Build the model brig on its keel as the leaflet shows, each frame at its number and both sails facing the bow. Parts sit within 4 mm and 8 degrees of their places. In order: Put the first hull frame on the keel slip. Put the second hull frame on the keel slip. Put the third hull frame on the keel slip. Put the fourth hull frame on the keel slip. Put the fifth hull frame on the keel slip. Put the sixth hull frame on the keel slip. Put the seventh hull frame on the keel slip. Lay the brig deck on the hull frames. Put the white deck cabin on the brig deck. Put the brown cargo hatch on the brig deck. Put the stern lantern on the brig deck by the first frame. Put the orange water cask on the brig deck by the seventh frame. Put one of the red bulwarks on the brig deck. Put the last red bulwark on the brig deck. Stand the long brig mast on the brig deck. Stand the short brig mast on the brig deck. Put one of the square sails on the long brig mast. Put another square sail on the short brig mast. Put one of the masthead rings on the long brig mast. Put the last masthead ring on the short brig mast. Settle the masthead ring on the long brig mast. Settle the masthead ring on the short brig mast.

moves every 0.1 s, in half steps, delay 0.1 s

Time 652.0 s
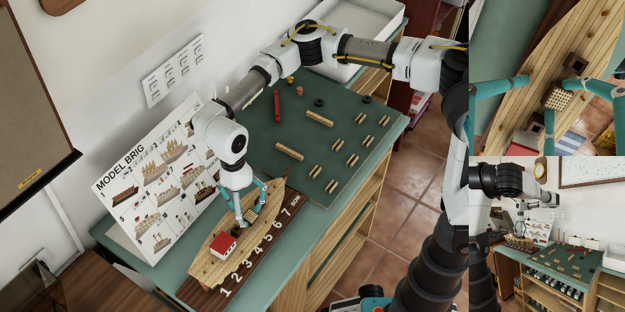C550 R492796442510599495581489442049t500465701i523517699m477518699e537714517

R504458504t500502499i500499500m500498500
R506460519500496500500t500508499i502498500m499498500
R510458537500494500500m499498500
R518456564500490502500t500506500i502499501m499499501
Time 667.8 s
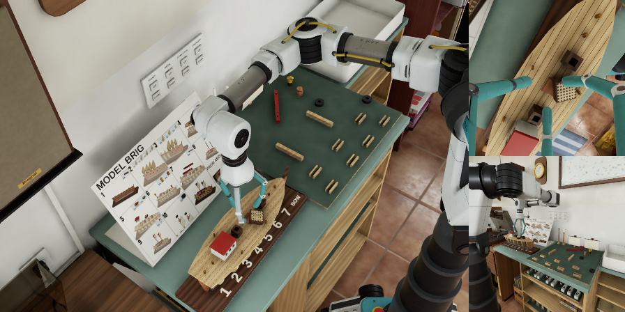C550 R492790442507600496581492442050t500469699i527516699m473516699e537713518

R542482484507492529500t500499500
R548484483509490533500
R548490485509492531500
R546496486507492527500
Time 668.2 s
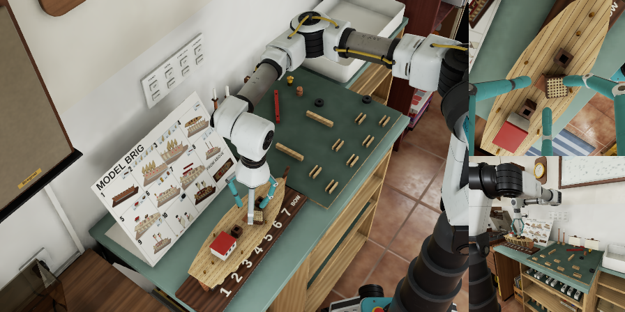C550 R498788440490599501584509446052t500468699i528516699m472516699e539710521

R533498489504494519500
hold
R508498497
hold
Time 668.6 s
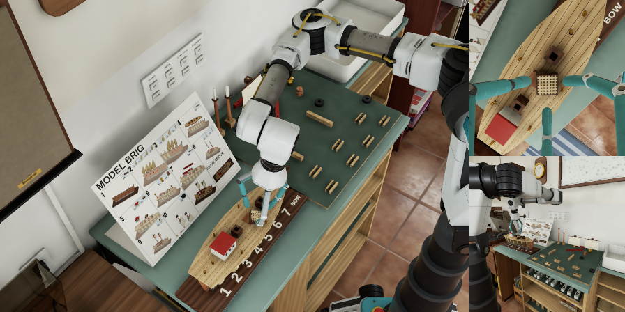C550 R501788439482598502584517449052t500468699i528516699m472516699e540709522

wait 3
R500508498
R498516498502500502500
R496528498
R494532497
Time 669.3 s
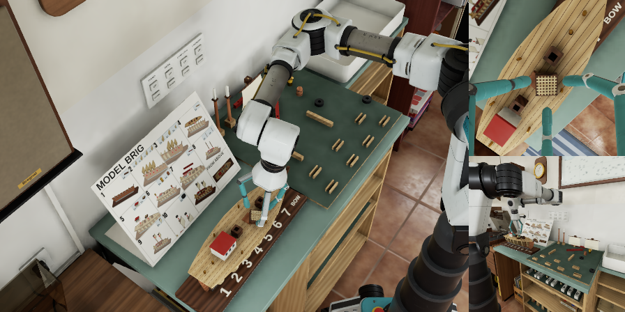C550 R501790439481598502584517449052t500468699i528516699m472516699e540710522

R496530498e500508498
R498524498
R498514498500500500500
hold
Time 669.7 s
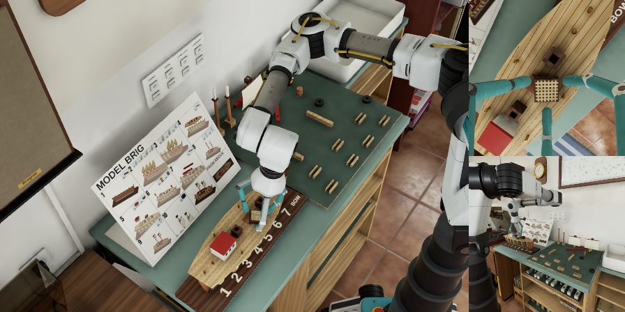C550 R500794440481598503584518449052t500468699i528516699m472516699e540711521

hold
R502498498t500502500i498499500m502498500
Rt500504500i496498500m504497500
Rt500504500
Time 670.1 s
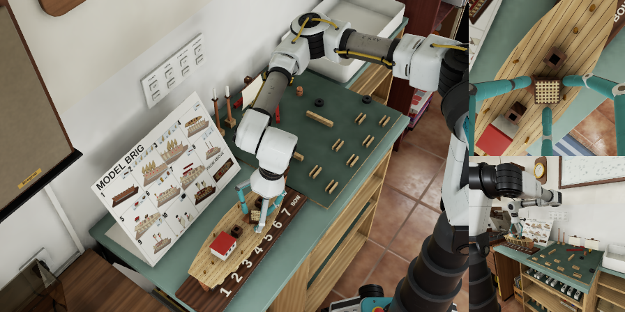C550 R500795439481598502584517449051t500468699i528516699m472516699e540712521

Rt500504500i496498500m504498500
Ri496498499m504498499
Rt500507498i491494497m510495497
Rt500512496i485490495m515491495
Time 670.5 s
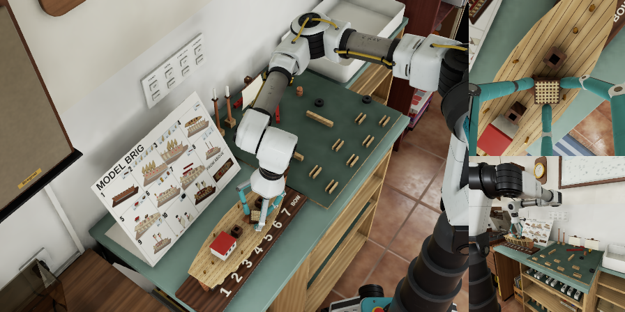C550 R500795439481598502584517449041t500473699i523514699m478513699e540712521

Rt500514497i485490496m514492496
Rt500512497m512493496
R502494498t500510498i489488496m504498499
R502490498t500503500i499489499m491505503
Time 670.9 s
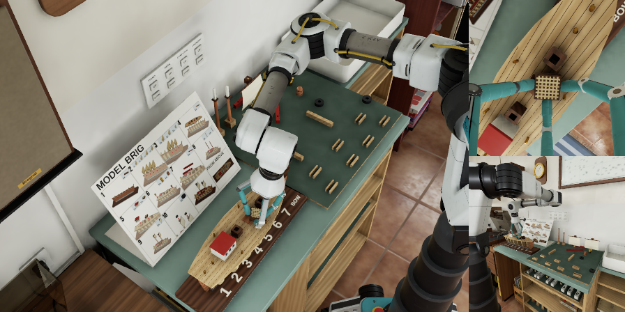C550 R500795439481598502584517449028t500476698i518516698m489507696e540712521

R502484498t500501500i501491499m489506503
R502480498t500501500i501493500m495503502
R502478496i499496499
R502478496t500505499i496496499m503498499
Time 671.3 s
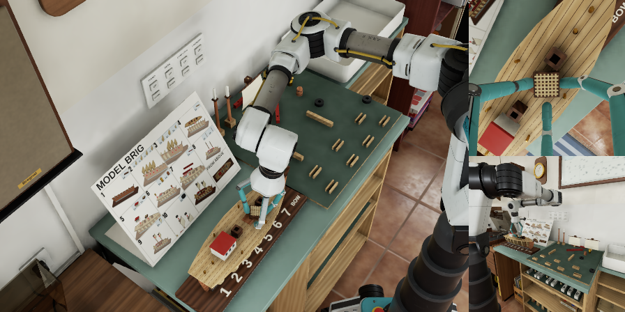C550 R500793440481598502584517449037t500473699i523512699m481511699e540711521

R502482496i495495498m503498499
Rt500507499i493494498m503498499
Rt500505499i494495499
Rt500504499i496495499m500500501
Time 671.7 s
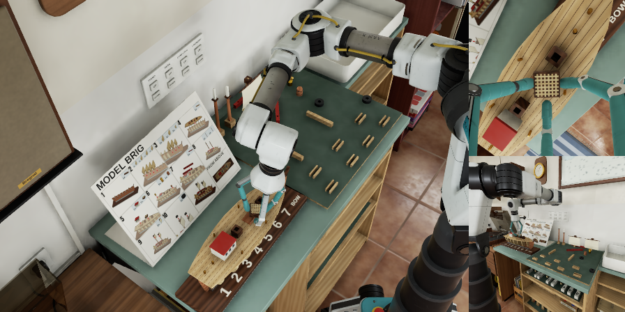C550 R500791439481598502584517449034t500475699i522513699m484509698e540710521

Rt500503499i497495499m498501501
Rt500502500i498496499m497502501
R500498498500490498500t500501500i499497499m497502500
R496498498503470494500
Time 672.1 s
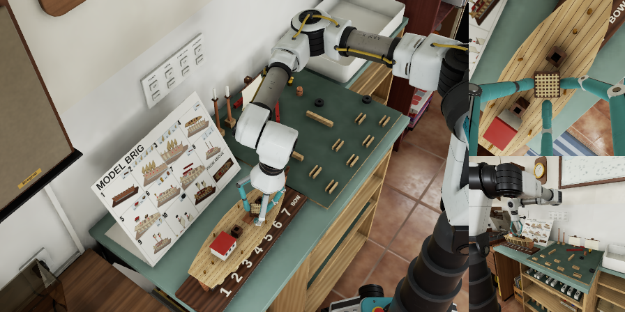C550 R500791439481598502584517449036t500474699i522514699m482510699e540710521

R492500499505450490500i499498500m498501501
R490500497505438486500t500503499i497497499m500500501
R492500497507434487500t500504499i495496499m502499500
R492498495507432487500
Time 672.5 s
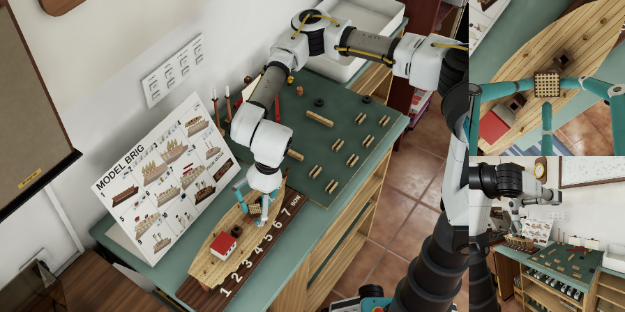C550 R499791439487599500595513473038t500474699i523514699m480511699e539709521

R492498495509432489500t500502499i497497499m501499499
R492498495509432489500t500502500m499500500
R494500495511434491500t500501500i499497499m498501500
R494500495513434491500t500502500i498497499m499501500
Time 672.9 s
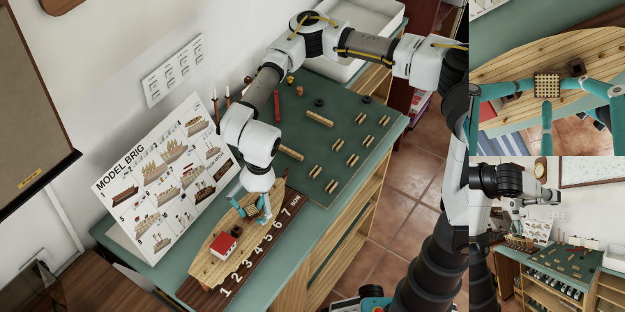C550 R497791439493600501599507511036t500474699i522514699m482510699e537709518

R497500494511444495500
R496498496t500504499i497496499m501499499
R498498496504484498500i496495499m502499499
Rt500504499m502499500
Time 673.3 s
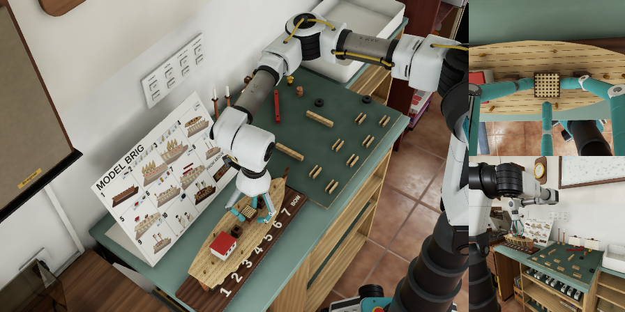C550 R497791439495600505592502538037t500474699i522514699m481511698e536708516

R502498498t500504499i495495499m502499500
hold
Ri497495499m499500500
Rt500502500i498496500m498501501
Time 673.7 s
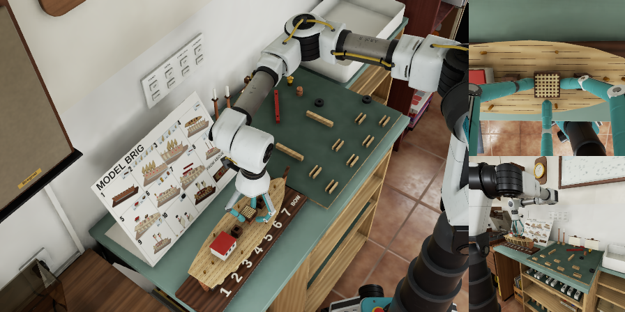C550 R497791439496600506592502540034t500474699i522514699m483510698e535708515

Ri499497500
R502498500t500501500m498502501
Rm498501500
Ri499498499m498501500
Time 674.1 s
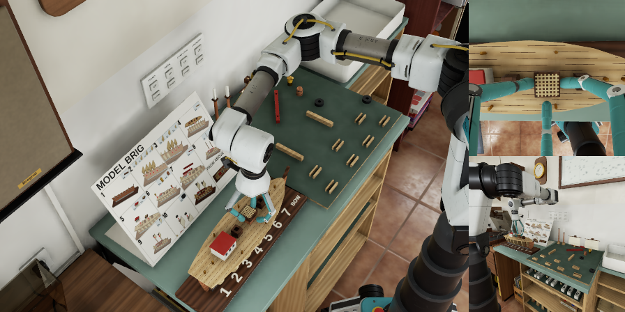C550 R497791439496600506592502540037t500474699i523514700m481511699e535708515

Rt500501500
hold
Rt500502499i497497499m501500500
R502498496t500504499i496497499m502499499
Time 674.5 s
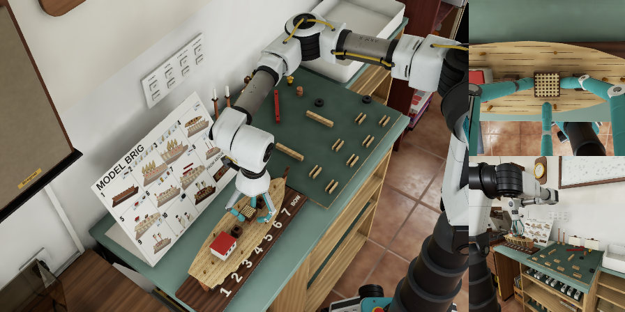C550 R497791439496600506592502540039t500473700i523514699m480512699e535708515

R505502494498500500500
R505508492496500500500t500505499i494495498m504498499
R505510494t500504499
R502512496i496495499m501499500e502502502
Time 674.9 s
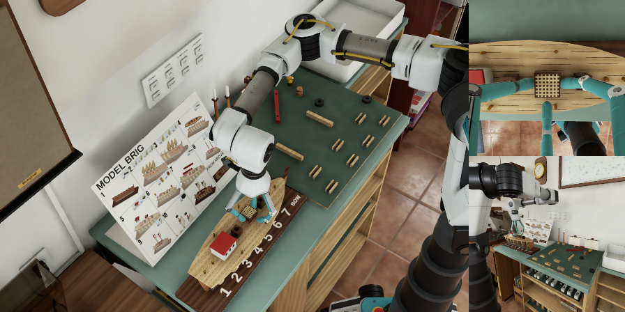C550 R497792439496600505592502540036t500475699i522514699m482511698e536708515

R502510498t500503500i498495500m499500501
R502510496t500502500i499496500m497501501
R502510498t500501500
R502512498i498497499m498501500
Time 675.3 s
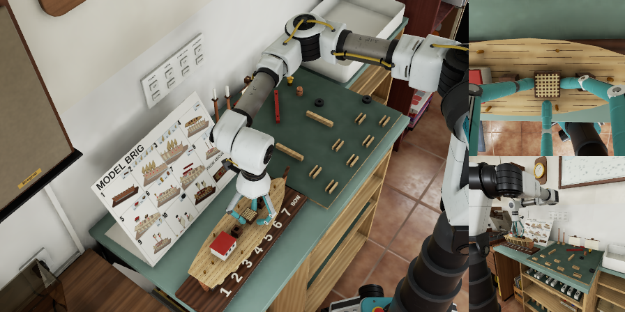C550 R497794438496600504592502540036t500474700i523514700m482510699e536709516

R502510498i498498499m498501500
R502508498i499498499
Rt500501500
hold
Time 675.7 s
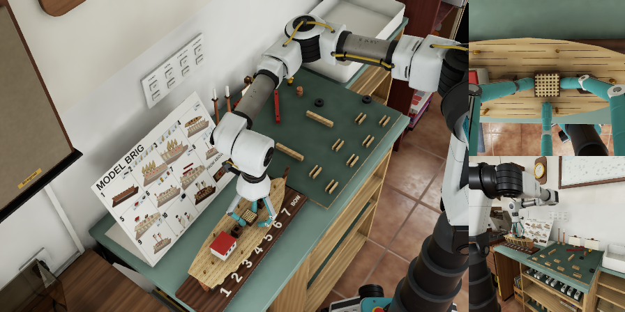C550 R497796439496600504592502540038t500474700i523514699m480511699e536710515

Rt500503499i496497499m502499500
Rt500504499i496496499
hold
Rt500503499
Rt500501500i498498500
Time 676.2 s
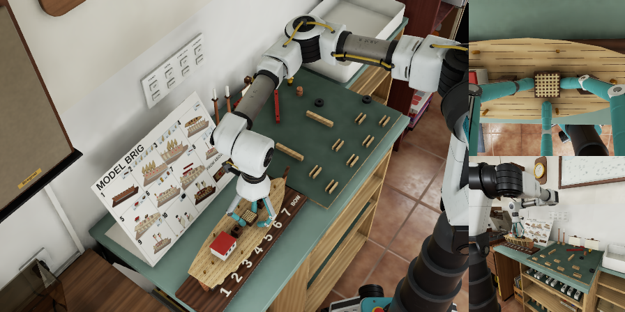C550 R497796439496600504592502540036t500474699i523514699m482510699e536710516

Rt500500501i500501500
Rt500499500i501501500m499501500
Rt500498500i502501500m498501500
Rt500498499i502501500m497502500
Rt500498500m497502500
Rt500499500i500499500m497502500
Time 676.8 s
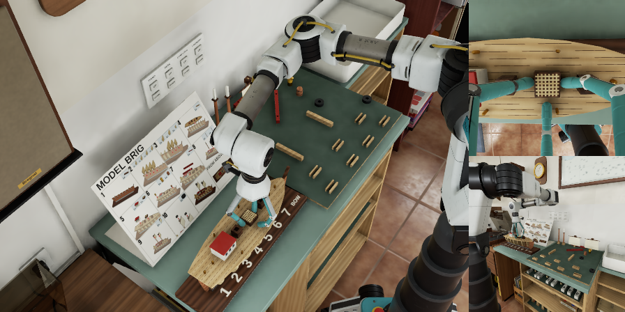C550 R497796439496600504592502540041t500472699i524515699m480512699e536710516

Ri500499500m498501500
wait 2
R500498498t500499500i501501500m498501500
R498496500t500498500i502501500
R494496503t500497500i503502500m495503501
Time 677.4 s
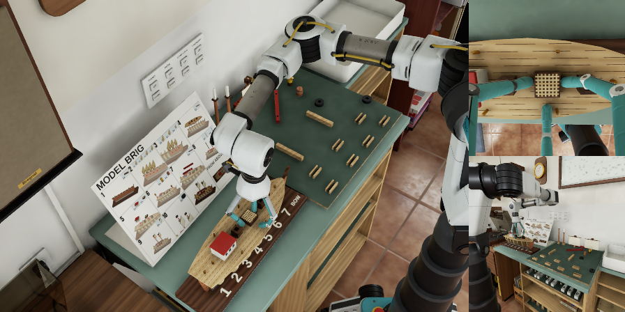C550 R497796439496600504592502540045t500470699i525515699m477513699e536710516

R491494505i502501500
R489494507t500496500i503502500m495503500
R491494505i503501500m497502500
hold
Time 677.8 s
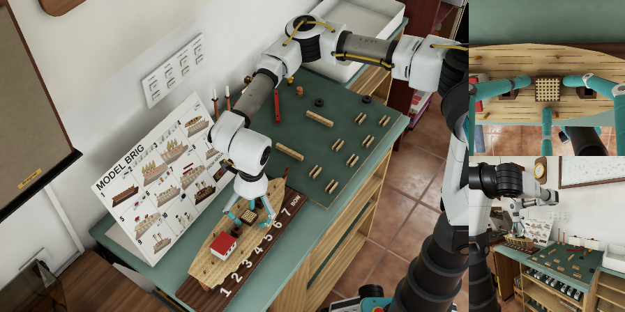C550 R495796440496600504592502540056t500465699i529517699m471517699e536709516

hold
hold
hold
R502480498
R502462500
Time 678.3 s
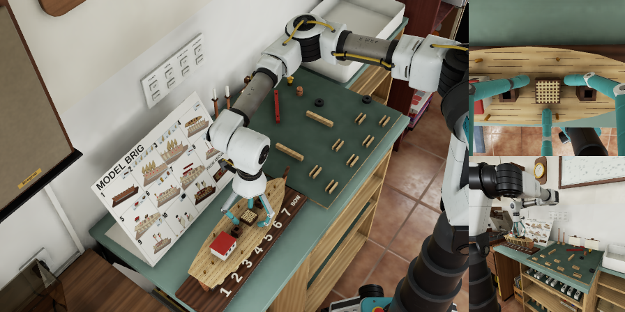C550 R495796440496600504592502540057t500465699i530517699m470517699e536709516

R502454502
R505462509t500503500i498499500m502499500
R510468525t500508500i496498500m504497500
R515470548t500505500i496498500
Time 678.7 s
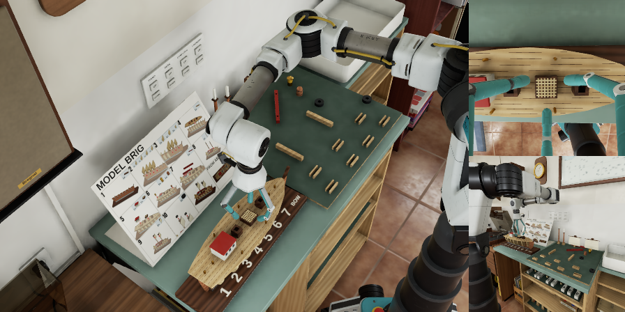C550 R495790441496600504592502540054t500467699i529517699m471517699e536707517

R524472581t500505500i496498500m504498500
R532478608t500504500i496497500m504498500
R538486626i496497500m504498500
R541496635500502500500t500504499i495497499m505497499
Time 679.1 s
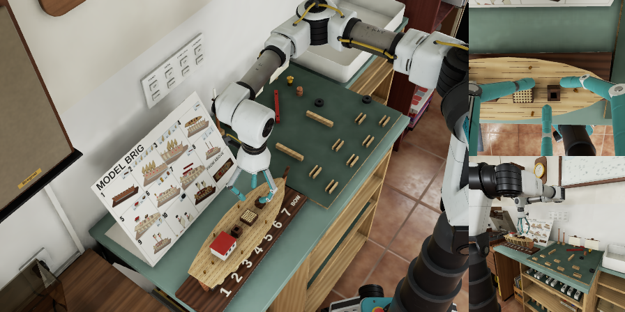C550 R499785457496600504592503540039t500475699i523513699m477513699e547704531

R543504637t500501500i498499500m501499500e605494595
R543512639500502498500t500499500
R541516639500502498500
R541520639
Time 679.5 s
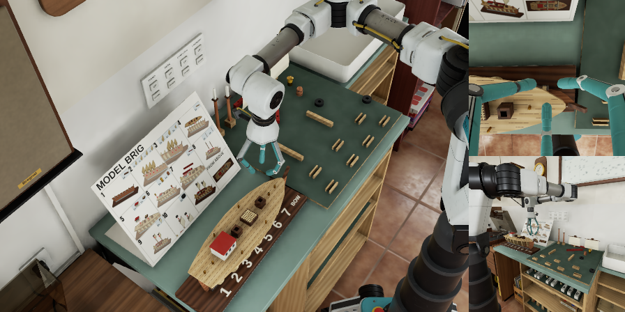C550 R504787477496600503592503539036t500475699i521512699m479512699e559704542

R539522636500502498500
R539522636
R535522638498502498500
R534522640
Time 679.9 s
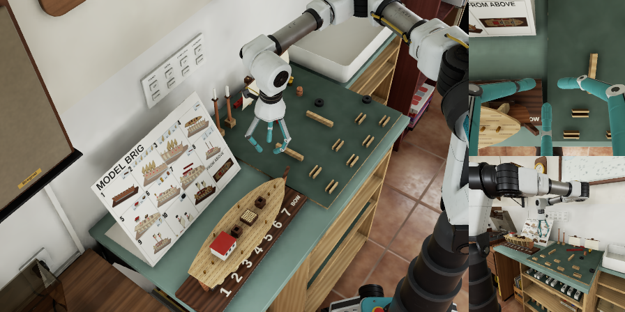C550 R511791503497600503592502538037t500475699i521512699m479512699e582704555

R532522640498504498500
R530522642
R530520640
R530520640500502500500
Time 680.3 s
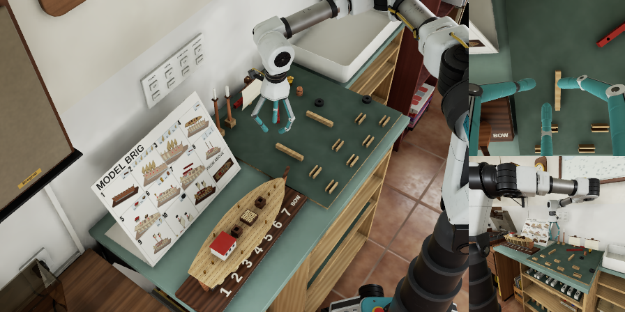C550 R515795523498600501593501537037t500475699i521512699m479512699e594704559

R532518640500502500500
R534520640500504500500
R536520640
R537522638500502498500
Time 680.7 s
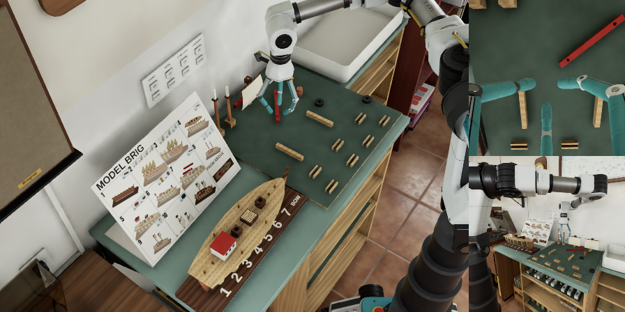C550 R521799549499600501594501535037t500475699i521512699m479512699e608703562

R537522638500502498500
R537522638
R537522638500502500500
R539520638500502500500
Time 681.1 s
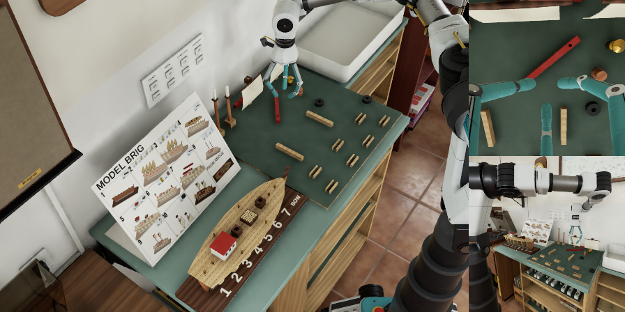C550 R527803572500600500594500534037t500475699i521512699m479512699e612703562

R537520634
R534518626500502500500
R528514607
R522510583
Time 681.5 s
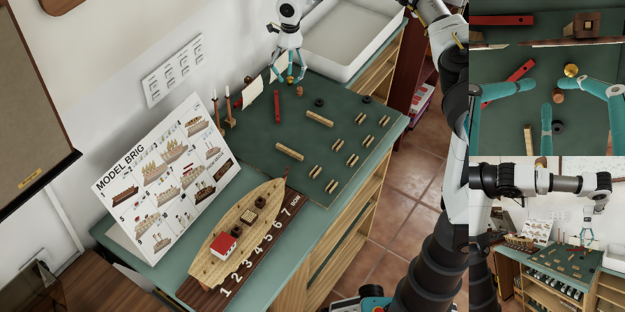C550 R532807594500600499594500533037t500475699i521512699m478512699e611704562

R513504550
hold
hold
hold
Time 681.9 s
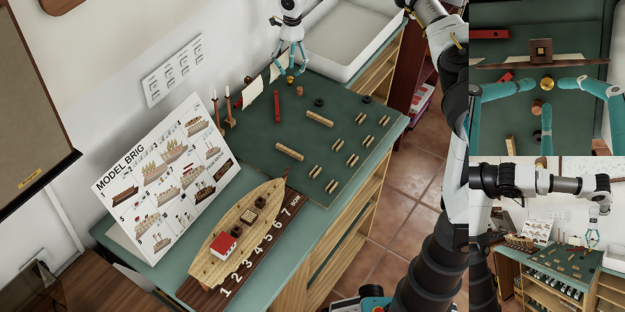C550 R533808600500600499594500533037t500475699i521512699m478512699e610705562

hold
hold
hold
R503496494
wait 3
R500504496
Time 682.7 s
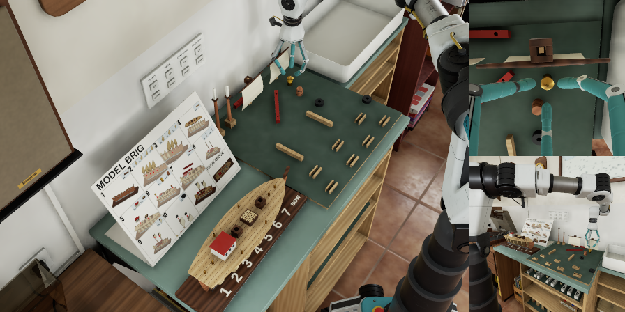C550 R533808600500600500594500533037t500475699i521512699m478512699e610705562

R500516498
R500530498
R502542498
R502544498
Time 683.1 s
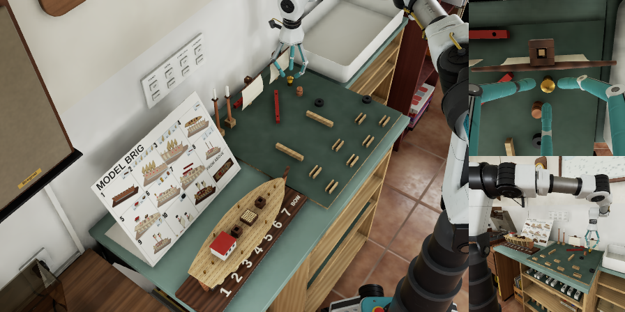C550 R533812600500600500594500533037t500475699i521512699m478512699e608706562

R502540496
R502530496
R502520496
R502510496
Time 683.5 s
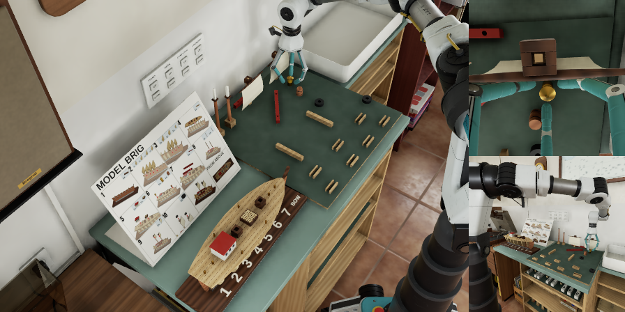C550 R533818600500600500594500533037t500475699i521512699m478512699e606708561

hold
hold
Rt500502500i498499500m502499500
Rt500508500i493496500m507496500
Rt500511500i490494500m510494500
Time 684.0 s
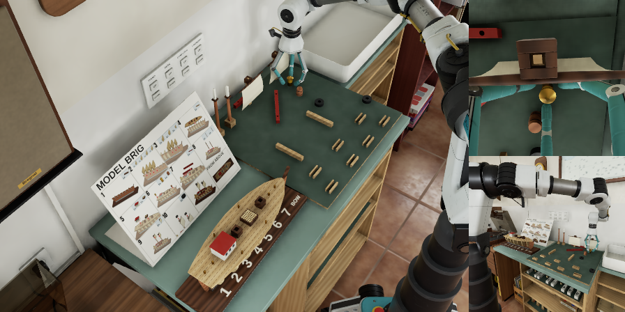C550 R533819600500600500594500533034t500476699i520511699m480511699e606708561

Rt500511500i490495500m510495500
Rt500503499i495497498m505498498
Rt500507497i490494496m510494496
Rt500512495i484491493m516491493
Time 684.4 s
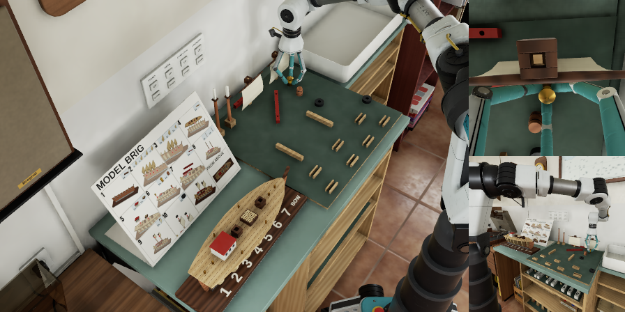C550 R533819600500600500594500533015t500486699i512506699m488507699e606708561

Ri484492494m516491494
hold
R502492498
R502486498
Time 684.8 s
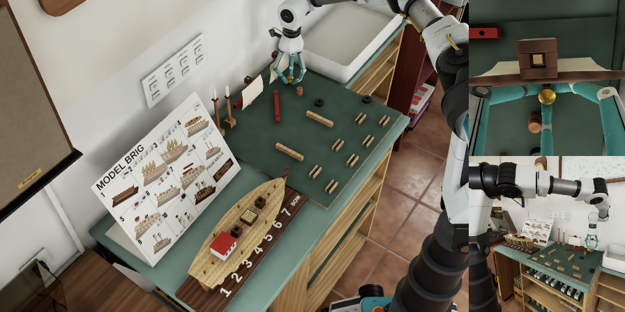C550 R533819600500600500594500533012t500488698i511506699m489506699e606708561

R502478498
R502472496
R502468496
R502468496
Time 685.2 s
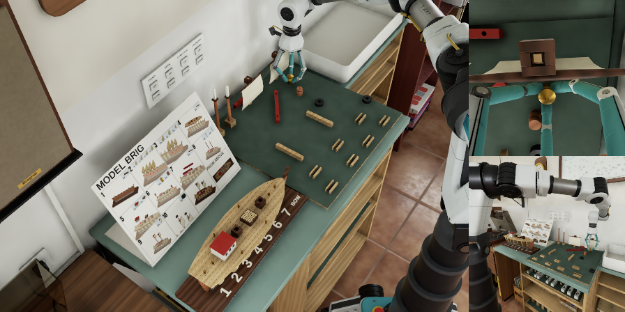C550 R533816600500600500594500533012t500488698i511506699m489506699e607707561

R502474496
R502484496
hold
hold
